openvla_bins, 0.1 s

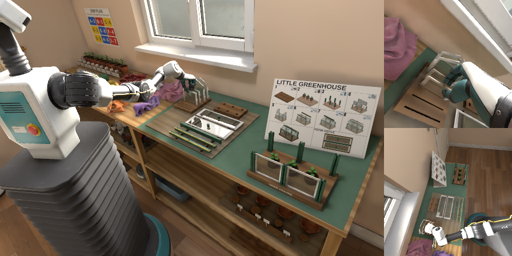R -18 -240 1511, 18 77 61, 66 -55 51, 13, tips 15 33 124, 23 60 125, 6 61 126, -10 40 66, -22 39 59. Base. Camera 1555, -13 -81 -58

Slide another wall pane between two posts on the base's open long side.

128 130 129 128 128 128 34 128 128 128 128 128 128 128 128 128 128 128 128 128 128 128 128 128 128
